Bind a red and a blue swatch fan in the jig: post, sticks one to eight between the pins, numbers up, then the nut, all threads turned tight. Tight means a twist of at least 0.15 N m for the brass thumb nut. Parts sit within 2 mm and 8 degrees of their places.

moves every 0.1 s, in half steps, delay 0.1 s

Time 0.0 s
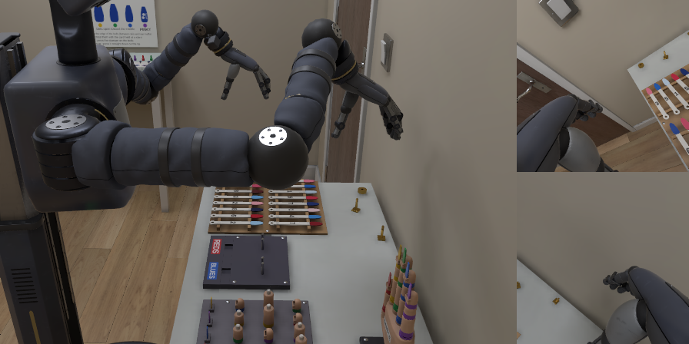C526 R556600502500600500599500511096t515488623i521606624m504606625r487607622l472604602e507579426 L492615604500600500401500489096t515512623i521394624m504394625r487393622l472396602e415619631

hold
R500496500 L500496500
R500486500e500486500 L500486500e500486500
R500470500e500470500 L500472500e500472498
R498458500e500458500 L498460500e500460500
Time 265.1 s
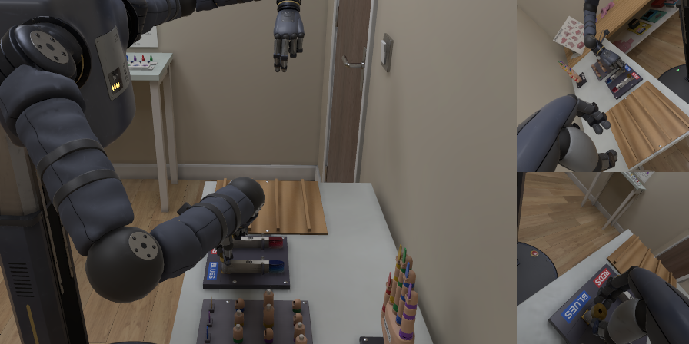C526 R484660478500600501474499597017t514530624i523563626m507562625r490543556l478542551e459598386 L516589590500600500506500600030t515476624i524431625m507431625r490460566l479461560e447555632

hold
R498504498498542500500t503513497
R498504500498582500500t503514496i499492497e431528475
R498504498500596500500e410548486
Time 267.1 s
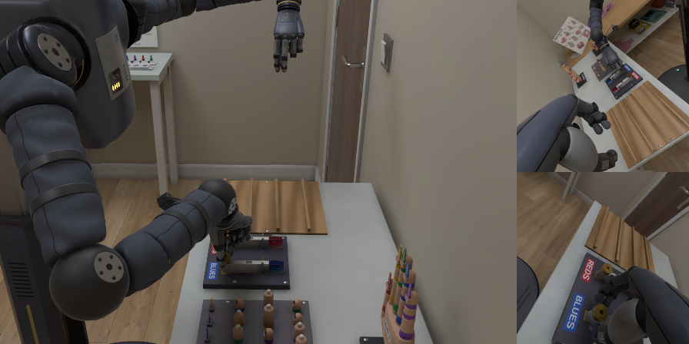C526 R484660478500600499509501600027t514526624i524568625m507568625r490541560l478540554e448602383 L516589591500600500506500600030t515476624i524431625m507431625r490460566l479461560e447555632

R502496502502394502500r500498503l500499504
R500496502502390502500r500498503l501499504
R500496502500390500500r500499503l500500502
R500498502500390500500
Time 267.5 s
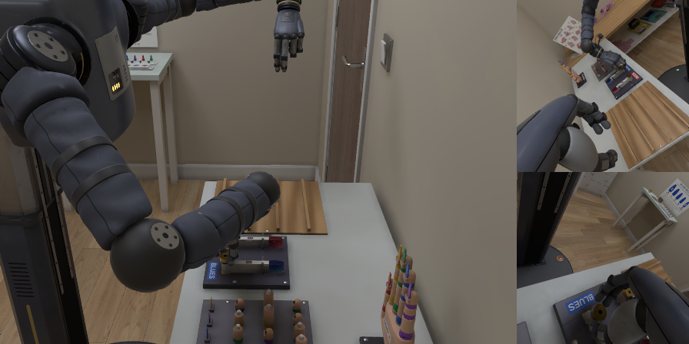C526 R484660478500600500435500576027t515526624i524568625m507568625r490539564l479539559e465598392 L516589591500600500506500600030t515476624i524431625m507431625r490460566l479461560e447555632

R500498500500388500500r500501502
R500498500500390500500
R500498500498390500500e555480583
R500500500498390500500
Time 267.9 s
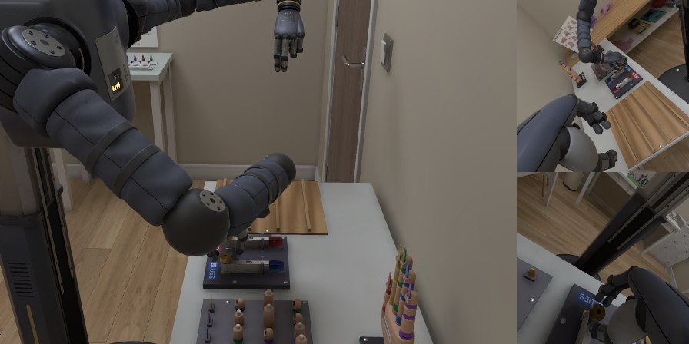C526 R484660478500600501400500503027t515526624i524568625m507568625r490540566l478539559e479596409 L517589591500600500506500600030t515476624i524431625m507431625r490460566l479461560e447555632

R500500502498390500500e546462575
R500500502500390498500e544454570
R502500500500390498500
R500500500498392500500e528462553
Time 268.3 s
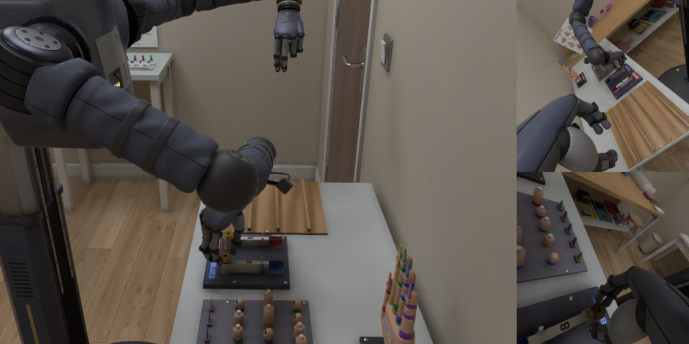C526 R484660479500600501432501427027t515526624i524568625m507568625r490540566l478539559e489588425 L517589591500600500506500600030t515476624i524431625m507431625r490460566l479461560e447555632

R498500500498392500500e530446553
R498502500500412500500
R500500500500456500500
hold
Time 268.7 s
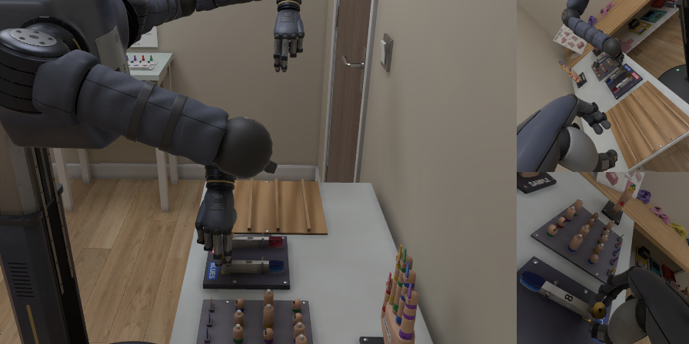C526 R484660479500600500495500400027t515526624i524568625m507568625r490540566l478539559e494579435 L516589591500600500506500600030t515476624i524431625m507431625r490460566l479461560e447555632

R500500498
hold
Rt500504500i500496500m499495500
hold
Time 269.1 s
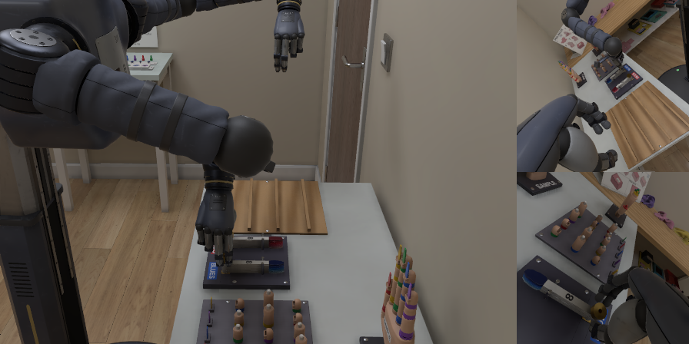C526 R484660478500600500497500400027t515526624i524568625m507568625r490540566l478539559e495579435 L517589590500600500506500600030t515476624i524431625m507431625r490460566l479461560e447555632

Rt500504500i500496500m500495500
Rt500504500i500495500m500496500
Rt501502500i500499500m500499500
Rt501508498i499497499m500497498r500500498l501500498
Rt501513496i499495498m500495497r500500497
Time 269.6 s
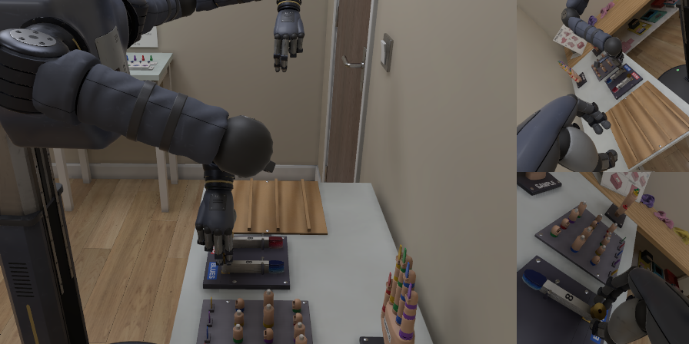C526 R484660478500600500496500400019t515529625i524563626m506563626r490540566l478539559e495579435 L516589591500600500506500600030t515476624i524431625m507431625r490460566l479461560e447555632

Rt501513496m500494497l501500497
R500500500500520500500t501513496i499493498m500492498r500500497
R500500498500562500500r500500497l501500498
R500502498500594500500l500500498e488522467
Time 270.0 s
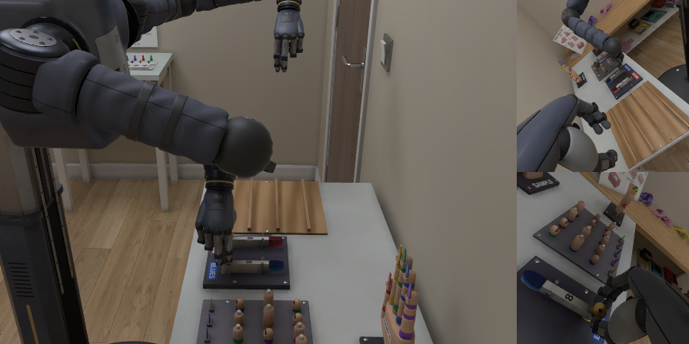C526 R484660479500600500490500400017t515531624i524563625m507563625r490540563l479539557e494580435 L516589591500600500506500600030t515476624i524431625m507431625r490460566l479461560e447555632

R500502498500604500500m499492497r500500497l500500498
R500500498500604500500
R500502498500604500500r500501497l500501498
R500502498500604500500e475518432
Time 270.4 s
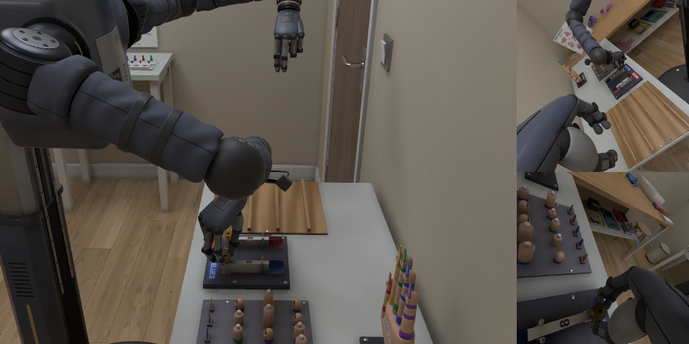C526 R484660478500600500425500434017t514531624i524562625m506563625r490540559l479539554e491585426 L517589591500600500506500600030t515476624i524431625m507431625r490460566l479461560e447555632

R500502498502604500500
R500502498502604500500r499501498l500501498
R500502498500604500500e455512418
R498502498500604500500
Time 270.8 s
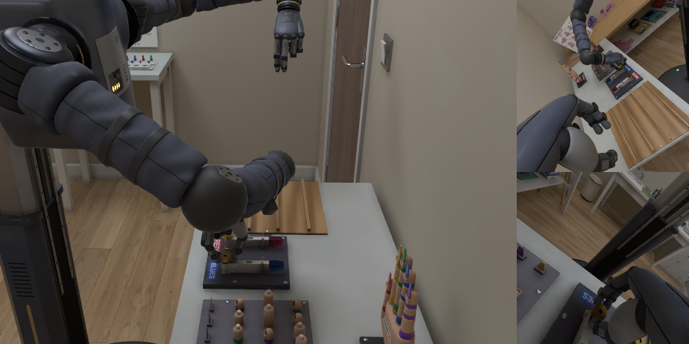C526 R484660478500600500400500509017t514530624i524562625m506563625r490541557l479541552e484589410 L517589591500600500506500600030t515476624i524431625m507431625r490460566l479461560e447555632

R498502498502604500500t503513496r500502499l500501499
R498502498502604498500e439502420
R498502498500604498500
R498502500500604500500
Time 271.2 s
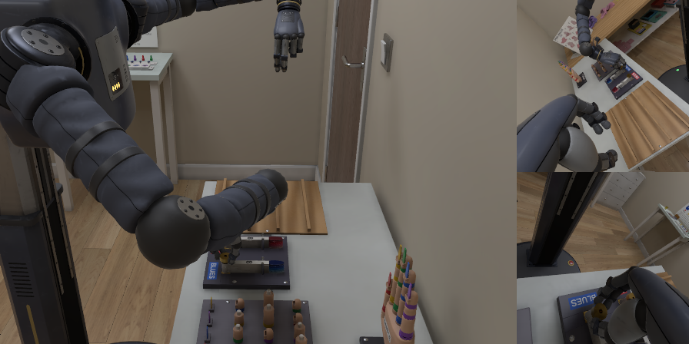C526 R484660478500600500437500578017t515531624i524562625m506563625r490543556l478542551e472591393 L516589591500600500506500600030t515476624i524431625m507431625r490460566l479461560e447555632

R498500500502602500500e410536453
R496500500502598498500e386570472
R496502500500596498500e390572492
R498502500498596498500
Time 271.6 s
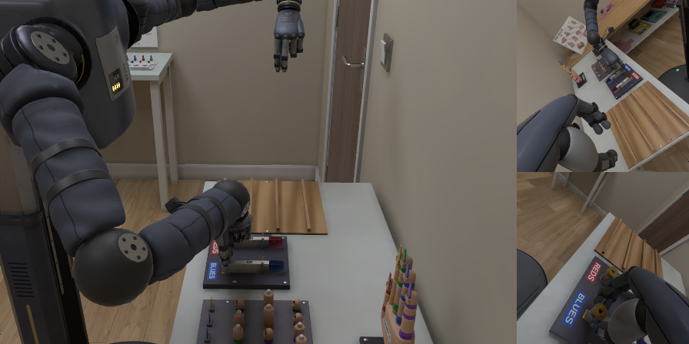C526 R484660478499600500509500600017t515531624i524562625m506563625r490543556l478542551e453598382 L517589591500600500506500600030t515476624i524431625m507431625r490460566l479461560e447555632

R498502500498600498500
R498502502498604498500
R498502500498606498500
R498500500498600498500t501509498i499496499m500495498
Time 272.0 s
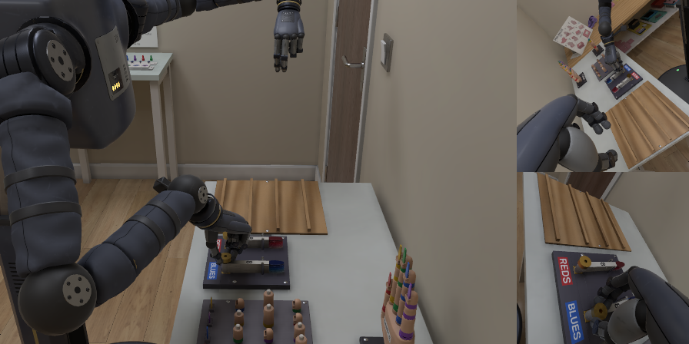C526 R484661478499600500575501566017t515531624i524562625m506563625r490543556l478542551e434613388 L517589591500600500506500600030t515476624i524431625m507431625r490460566l479461560e447555632

R498500500498578498500t500503500i500499500m500498500
R498500500498542498500t500499500i500501500m500501500
R500500500498476498500t500498500i500502500m500502500
R500500500498418498500t500497500i500503500m500503500
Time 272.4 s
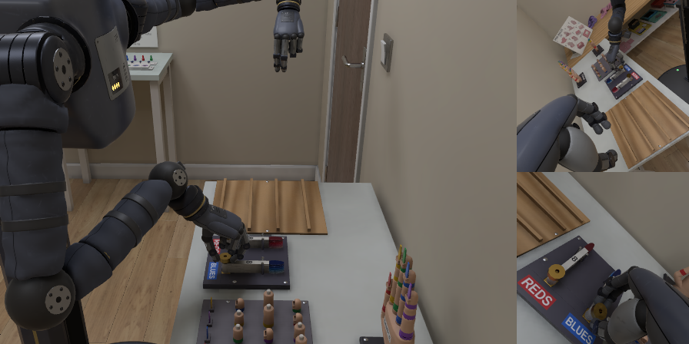C526 R484660478499600501599500515019t515530624i524563625m506564626r490543556l478542551e421625403 L516589591500600500506500600030t515476624i524431625m507431625r490460566l479461560e447555632

R502498500500394500500t500497500i500503500e580422405
R500496500502390500500t500498500m500502500
R500494500502394500500
R500494502502396500500i500501500m500501500r500499501l500500501
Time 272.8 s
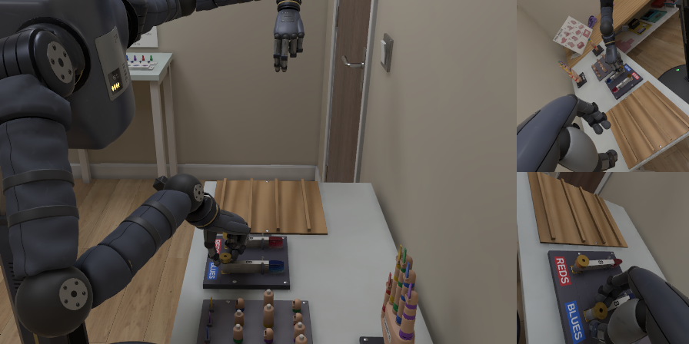C526 R484661478500600500566501575025t515526624i524566625m506567626r490543556l478542551e436610386 L517589590500600500506500600030t515476624i524431625m507431625r490460566l479461560e447555632

R502496502502400500500m500501500r500499502l500499501
R502498500502402500500i500501500r500498506l501497503
R502498500502398500500t500499500r500500505l501497504
R502498502502392500500r500499503l501499505
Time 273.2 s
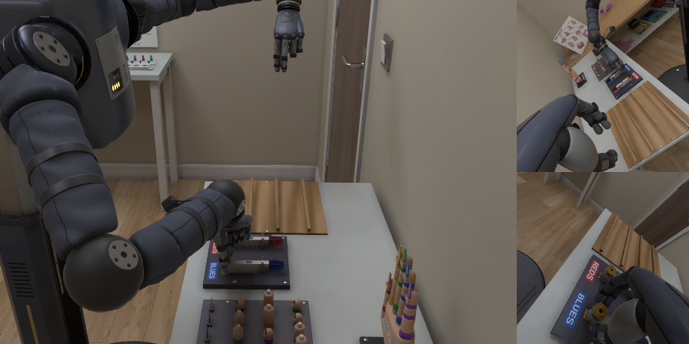C526 R484660478500600499497501600027t515526624i524567625m506568626r490542558l478541552e455597383 L516589591500600500506500600030t515476624i524431625m507431625r490460566l479461560e447555632

R500498504502388500500r500500502l500500504
R498498504500388500500r500500502l501499503
R498498502500388500500r500500502l501499502
R500498502500388500500r500500502l500500502e568486585
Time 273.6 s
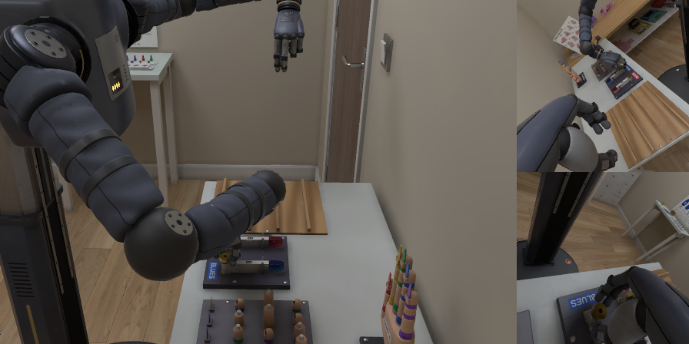C526 R484660478500600500425500566027t515526624i524568625m506568626r490541562l478539557e471595396 L517589591500600500506500600030t515476624i524431625m507431625r490460566l479461560e447555632

R500498502500386500500r500500502
R500498502500386500500i500501500r500500502e558472586
R498498502500388500500
R500498500498388498500r500499501e538474576
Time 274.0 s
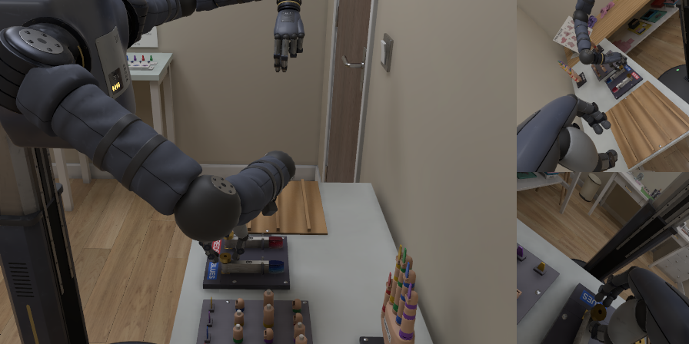C526 R484660478500600501401500488028t515526624i524568625m506568626r490541565l478539559e484591414 L517589591500600500506500600030t515476624i524431625m507431625r490460566l479461560e447555632

R500500500498390498500
R500502500500390500500
R498502500500390500500e522470550
R500500500500392498500
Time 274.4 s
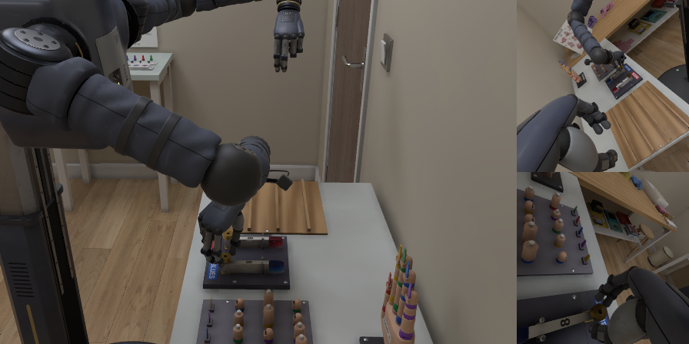C526 R484660478500600501443500418028t515526624i524569625m506568626r490540566l478539559e491586428 L516589591500600500506500600030t515476624i524431625m507431625r490460566l479461560e447555632

R500500500498420500500
R498500500498466500500
R500500500500494500500
R500500500
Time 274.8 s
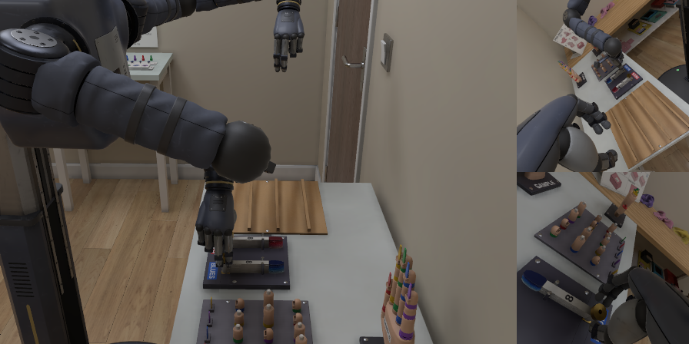C526 R484660478500600500496500400028t515526624i524569625m506568626r490540566l478539559e494581434 L516589591500600500506500600030t515476624i524431625m507431625r490460566l479461560e447555632

Ri500499500m500499500
Rt500504500i500495500m500494500
hold
Rt500504500i500495500m500494499
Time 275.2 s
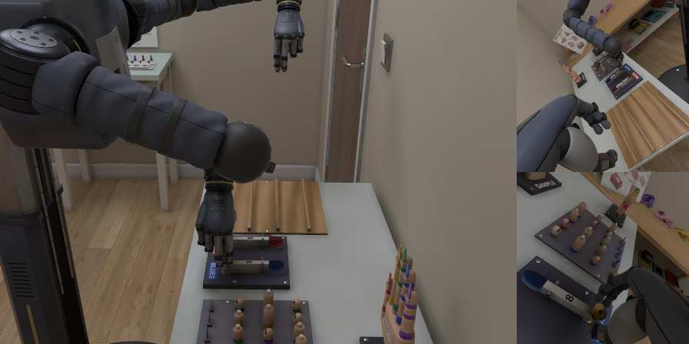C526 R484660478500600500496500400026t515526624i524567625m506566626r490540566l478539559e494581434 L517589591500600500506500600030t515476624i524431625m507431625r490460566l479461560e447555632

Rt500504500i500495500m500499499
Rt501502500i499499500m500498499
Rt501506498i499498499m500496499r500500498l501500499
Rt501509497i499497498m500494498r500500497l501500497
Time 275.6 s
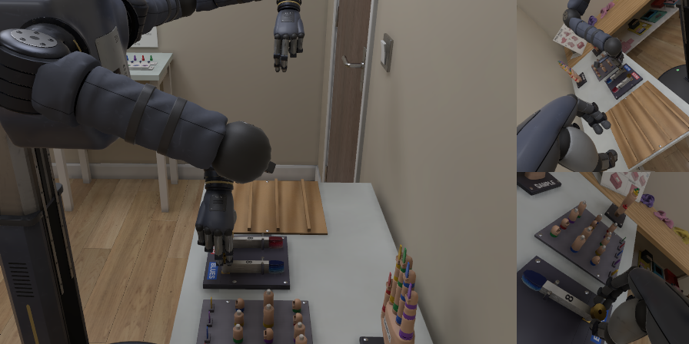C526 R484660478500600500496500400019t515529624i524563626m506563625r490540566l478539559e494581434 L516589591500600500506500600030t515476624i524431625m507431625r490460566l479461560e447555632

Rm500495498
R500500500500528500500t500509498i499495499m500495498r500500497l501500497
R500500500500570500500r500500497l501501498
R502500500500596500500l501501498
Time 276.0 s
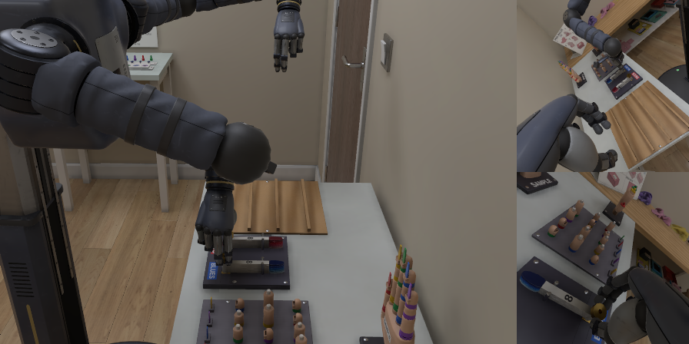C526 R484660478500600500487500401018t515530624i524563625m506562625r490540563l479539556e494582434 L516589591500600500506500600030t515476624i524431625m507431625r490460566l479461560e447555632

R502500500500604500500t502509498r500500497l500500498
R500500498500604500500t502511497m499494498l500500498
R500500498500604500500t503512497i499495498m499493498r500501497l500500498e478518442
R500500498500604500500t502514496i499494498l500501498
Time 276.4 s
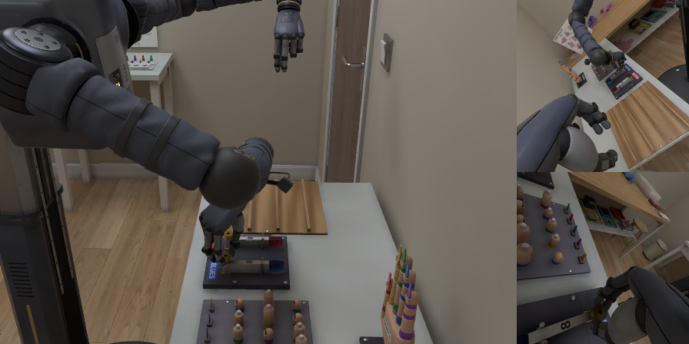C526 R484660478500600500422500437017t514530624i523562625m506562625r490540559l479540554e489588425 L517589591500600500506500600030t515476624i524431625m507431625r490460566l479461560e447555632

R500500500502604500500
R500500500502604500500r499501499l500501499
R500500498500604500500r499501499l500501499e453510419
R500500498500604500500
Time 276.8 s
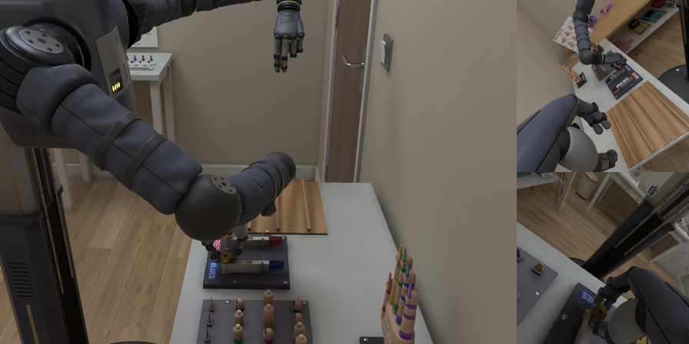C526 R484660478500600500401500512017t514531624i524562625m506561626r490541557l479541552e482593409 L517589591500600500506500600030t515476624i524431625m507431625r490460566l479461560e447555632

R500502498500604498500
R500502498500604498500m500493497r500501499
R498500498500606500500e436498428
R498502498500604500500
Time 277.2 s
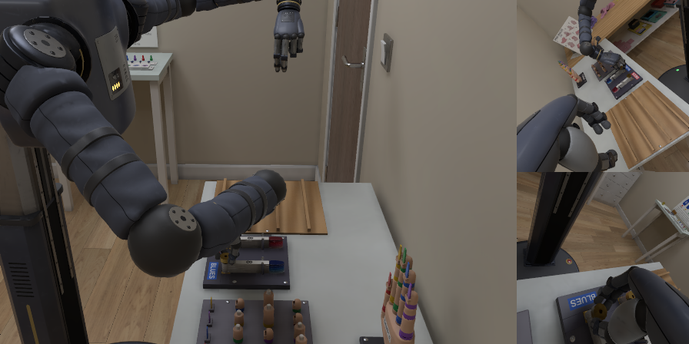C526 R484661478500600500440500580016t514531624i524562625m506562626r490542556l478541551e469594392 L516589591500600500506500600030t515476624i524431625m507431625r490460566l479461560e447555632

R498502500502600498500e413532457
R498500500500598498500e395558477
R498500498500596498500
R498502500500596498500
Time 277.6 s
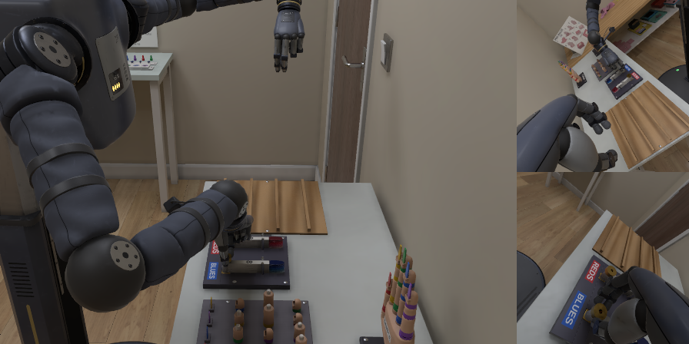C526 R484661478499600500513500599016t514531624i524562625m506561625r490542556l478541551e451600383 L517589591500600500506500600030t515476624i524431625m507431625r490460566l479461560e447555632

R498502502498600498500
R498502502498604498500
R500500500498606498500
R500500500498598498500t501508498i499496499m500496498
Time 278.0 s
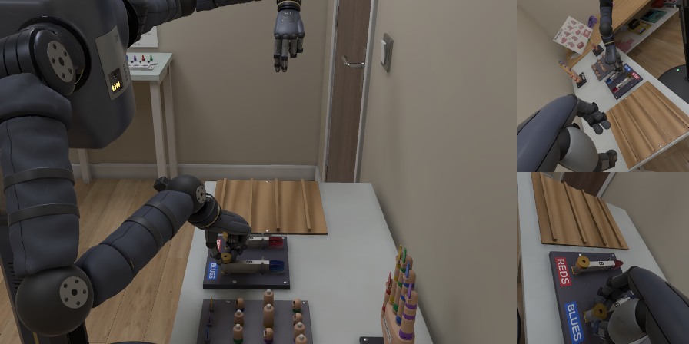C526 R484661478499600501578500563016t514531624i524562625m506561625r490542556l478541551e432614389 L517589591500600500506500600030t515476624i524431625m507431625r490460566l479461560e447555632

R498500500498574498500t500501500i500499500m500499500
R498500500498530500500t500499500i500501500m500501500
R500500502498462500500t500498500i500503500m500502500
R500500500498410498500t500497500i500504500m500504500
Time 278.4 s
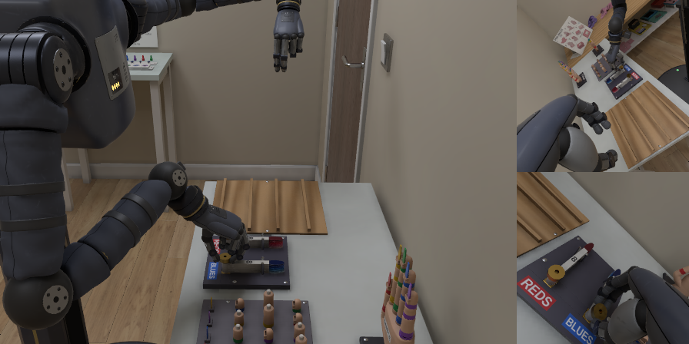C526 R484661478500600501599500516019t514529624i524563625m506562626r490542556l478541551e421625403 L516589591500600500506500600030t515476624i524431625m507431625r490460566l479461560e447555632

R500498498500392500500t500497500
R500496498500392500500
R500496500502396500500t501499500m500503500r500498502l500499502
R500496502502398502500i500501500r500498506l500498505
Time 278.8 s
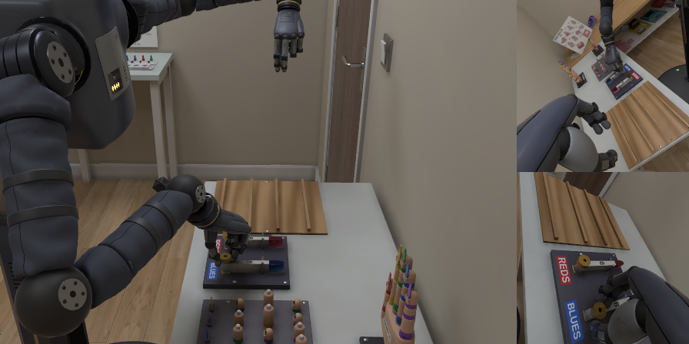C526 R484661478500600499562501578026t514526624i524567625m506566626r490542556l478541551e436611386 L516589590500600500506500600030t515476624i524431625m507431625r490460566l479461560e447555632

R502498500502400500500
R502498500502402500500
R502498500500398502500m501500500r500500502l501500502
R500498502500392502500r500500502
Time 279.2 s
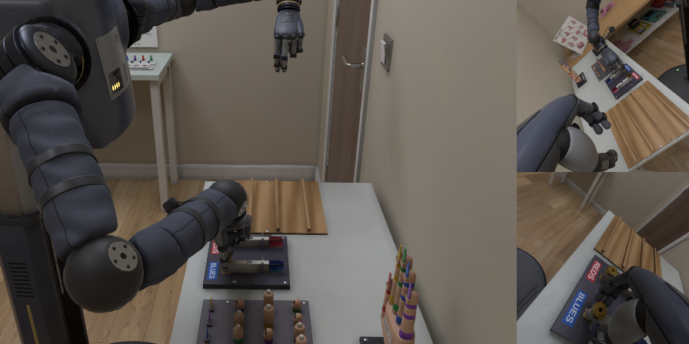C526 R484660478500600499493501600027t515526624i524568625m506569626r490540562l478539556e455598384 L517589591500600500506500600030t515476624i524431625m507431625r490460566l479461560e447555632

R500498504502390500500r500500502l501500502e579488564
R500498504502388500500r500500502l500500502
R500498502500388502500r500500502
R498500502500388502500r500500502l500500502
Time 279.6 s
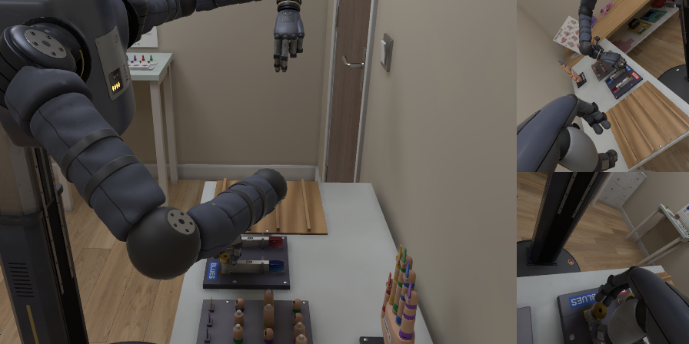C526 R484660478501600500422500563028t515526624i524568625m507569626r490540564l479539558e472595397 L517589591500600500506500600030t515476624i524431625m507431625r490460566l479461560e447555632

R498500502500388500500e564476586
R500498500498390498500
R500498500498390498500e545474580
R500500502500388500500
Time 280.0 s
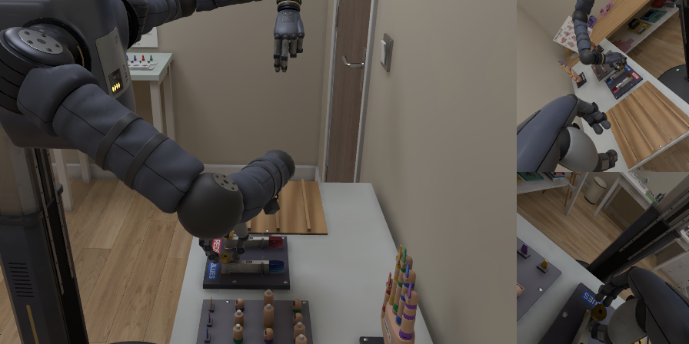C526 R484660478500600501401500485028t515526624i524568625m507569626r490540566l478539560e485591414 L517589591500600500506500600030t515476624i524431625m507431625r490460566l479461560e447555632

R500500500498390500500
R498502500498392500500
R500502500500390500500e521468548
R500502500500394500500
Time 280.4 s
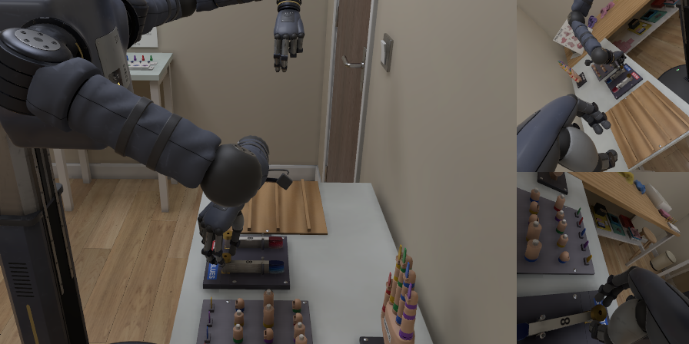C526 R484660478500600500446500416028t515526624i524568625m507569626r490540566l478539560e491587428 L517589591500600500506500600030t515476624i524431625m507431625r490460566l479461560e447555632

R498500500500430500500
R498500500500472500500
hold
hold
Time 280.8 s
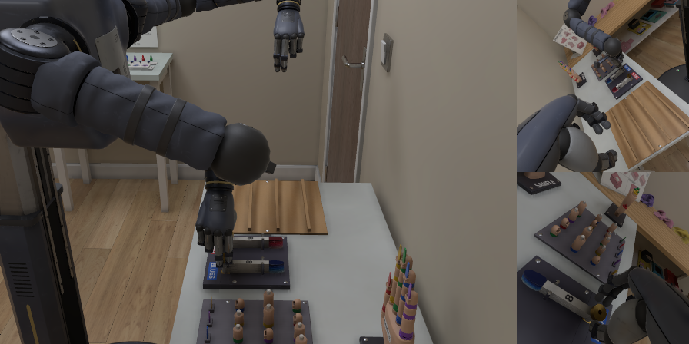C526 R484660478500600500497500400028t515526624i524568625m507569626r490540566l478539560e494581434 L516589591500600500506500600030t515476624i524431625m507431625r490460566l479461560e447555632

Rt500501501i500497500m500497500
Rt500504501i500495500m500494500
Ri500495500
Rt500506500i500495500m500494500
